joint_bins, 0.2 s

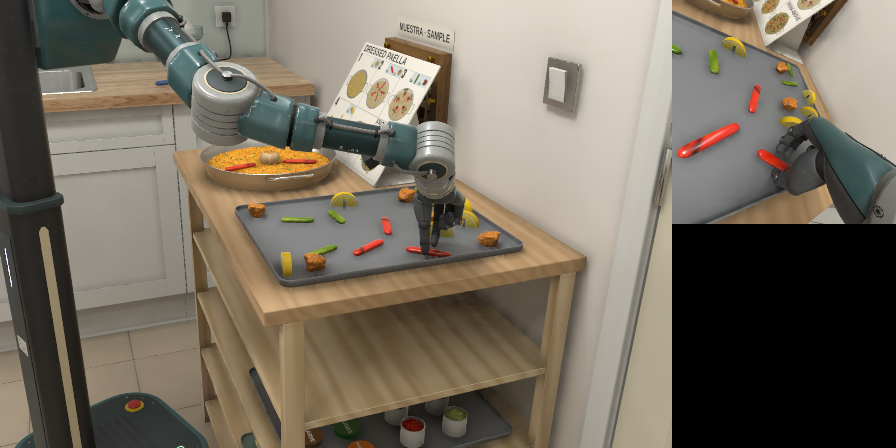R joints -12 63 20 54 101 -70 -80, 354 -635 27, -1 0 -100, 88 47 -1, 23, tips 15 28 124, 24 66 125, 7 66 125, -10 40 66, -21 39 59. Torso joints 803. Base. Camera -540 -1327 519, 64 66 -38, 72 -69 1

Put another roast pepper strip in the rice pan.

130 127 126 126 127 129 126 61 128 124 129 128 128 128 128 128 128 127 128 128 128 128 128 128 128 128 128
